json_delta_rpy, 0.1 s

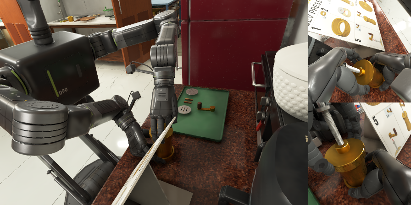R 489 -7 15, 66 36 -65, 48 -88 0, 47, tips 16 4 125, 15 87 125, 6 45 62, -10 43 56, -22 42 51. L 492 -3 112, 1 1 -100, -41 91 0, 67, tips 14 -7 124, 24 -89 125, 6 -89 125, -10 -42 56, -22 -42 51. Base. Camera 736 -359 513, -48 67 -57, 85 52 -10

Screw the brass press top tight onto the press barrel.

{"right": {"grip": 0.33}, "left": {"position": {"x": 0.6, "y": 0.1, "z": -0.2}, "rotation": {"roll": -0.2, "pitch": 0.0, "yaw": -8.9}, "grip": 0.55}}
